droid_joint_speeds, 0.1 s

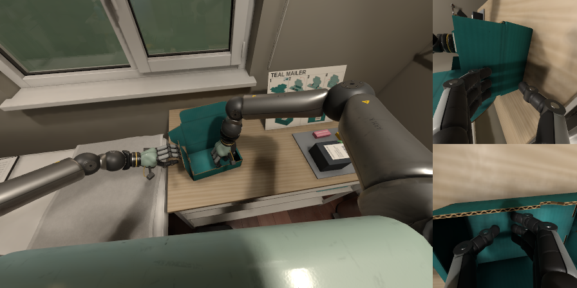R joints 83 25 -106 97 -66 -5 57, 478 -65 23, -3 12 -99, -25 96 12, 19, tips 0 -18 144, 23 19 146, 0 18 147, -23 18 147. L joints 42 67 -77 106 -19 25 45, 477 142 78, 22 -88 -41, -11 40 -91, 48, tips 0 34 145, 23 -32 147, 0 -32 147, -23 -32 147. Torso joints 736. Base. Head -5 55. Camera 122 -5 671, 57 -5 -82, -9 -100 0

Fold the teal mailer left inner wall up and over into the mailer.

[0.00, 0.00, 0.00, 0.00, 0.00, 0.00, 0.00, 0.75, 0.000, 0.000, 0.000, 0.000, 0.000, 0.000, 0.000, 0.000, 0.000, 0.000, 0.000, 0.000, 0.28, -0.23, 0.04, 0.20, -0.42, -0.59, 0.25, 0.62, 0.000, 0.000, 0.000, 0.000, 0.000, 0.000, 0.000, 0.000, 0.000, 0.000, 0.000, 0.000, 0.000, 0.000, 0.000, 0.00, 0.00, 0.00]
